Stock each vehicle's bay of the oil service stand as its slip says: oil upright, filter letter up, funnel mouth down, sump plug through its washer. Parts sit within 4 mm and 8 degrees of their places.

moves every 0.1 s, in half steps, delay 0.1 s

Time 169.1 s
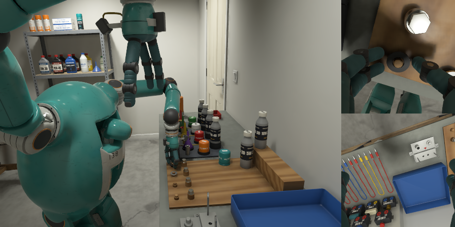C517 R487521356499600501521499598126t500425646i512574647m488574647e419491352 L498636492499600502536503407035t500527646i512474647m488474646e496557562

hold
Lt500495500i500505500m500505500
hold
Lt500495500i500505500
Lt500495500i500505500m500505500
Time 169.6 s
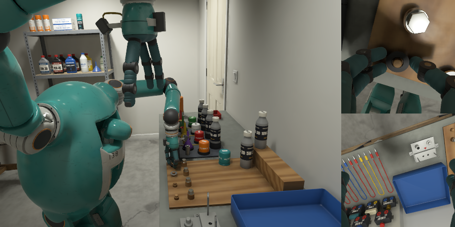C517 R487521356499600501521499598126t500425646i512574647m488574647e419491352 L498636492499600502536503407027t500523645i512478647m488478646e496557562

Lt500495500i500505500m500505500
Lt500500499i500502500m500499500
Lt500497498i500502499m500502499
Lt500494497i500504498m500504498
L500486500m500504499
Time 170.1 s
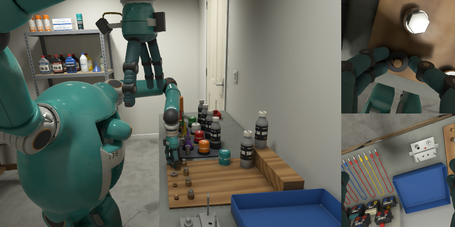C517 R487521356499600501521499598126t500425646i512574647m488574647e419491352 L498636492499600502536503407024t500521645i512480647m488479647e496557562

L501460503t500495499
L505440518
L510432547500498500500
L515438576500496500500t500495499
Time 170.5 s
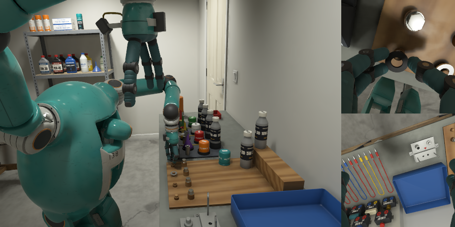C517 R487521356499600501521499598126t500425646i512574647m488574647e419491352 L498629494499600502536502407023t500520645i512481646m488480646e494552564

L513454594500492500500
L512472603502490501500
L510484606502488501500
L510490606500488500500
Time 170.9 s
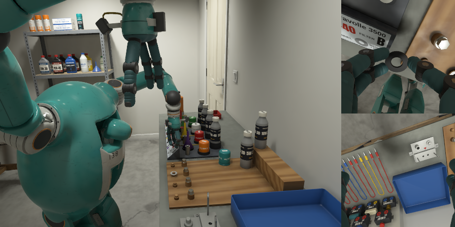C517 R487521356499600501521499598126t500425646i512574647m488574647e419491352 L501618512499600502541502409023t500520645i512481646m488480646e477540579

L511492607500488500500
L514492607502488501500
L519494607502488501500
L530498601502488501500
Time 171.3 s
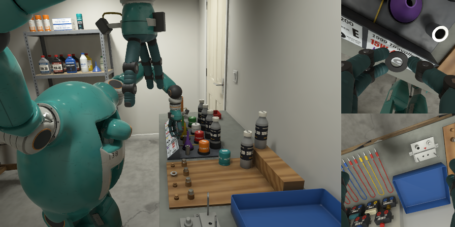C517 R487521356499600501521499598126t500425646i512574647m488574647e419491352 L503616535499600502549502413023t500520645i512481646m488480646e459532587

L545504593500490500500
L550512570500492500500
L547520542
L532520516
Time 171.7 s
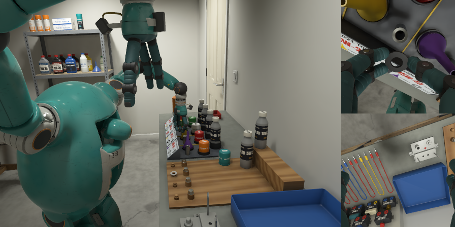C517 R487521356500600501521499598126t500425646i512574647m488574647e419491352 L512617554498600501556502417023t500520645i512481646m488480646e453530588

L515512503
hold
hold
hold
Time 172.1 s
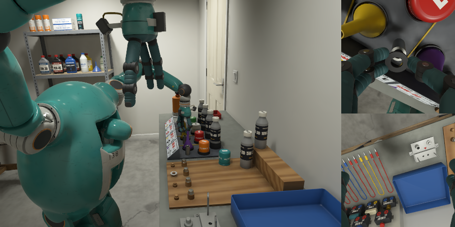C517 R487521356499600501521499598126t500425646i512574647m488574647e419491352 L516620556499600502556502417023t500520645i512481646m488480646e457532587

L501512498
L502522497501500503500
L501526498
L500522500
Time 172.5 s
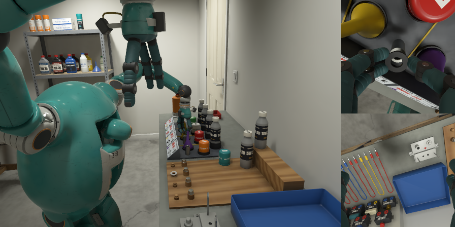C517 R487521356499600501521499598126t500425646i512574647m488574647e419491352 L516622556498600502556503417023t500520645i512481646m488480646e458533587

L498518499
L500514500
L500508500
hold
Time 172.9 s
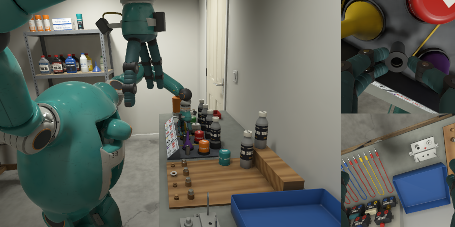C517 R487521356499600501521499598126t500425646i512574647m488574647e419491352 L516626556497600502556503417023t500520645i512481646m488480646e460535587

hold
Lt500496499i500502500m500503499
Lt500499500i500501500m500501500
Lt500501500i500499500m500499500
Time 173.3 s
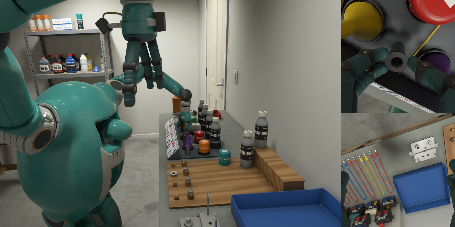C517 R487521356499600501521499598126t500425646i512574647m488574647e419491352 L516626556497600502556503417023t500520645i512480647m488480646e460535587

Lt500502500i500498500m500498500
Lt500503500i500497500m500496500
Lt500504500i500496500m500495500
Lt500504500i500496500m500497500
Lm500498500
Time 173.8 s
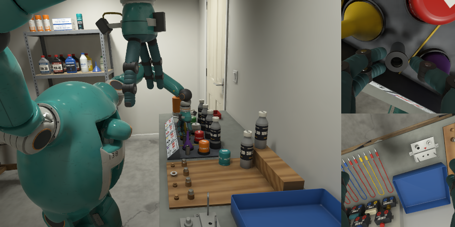C517 R487521356499600501521499598126t500425646i512574647m488574647e419491352 L516626556497600502556503417031t500525646i512476647m488475647e460535587

Lt500502500
hold
L500496500
L500472500
L500446496
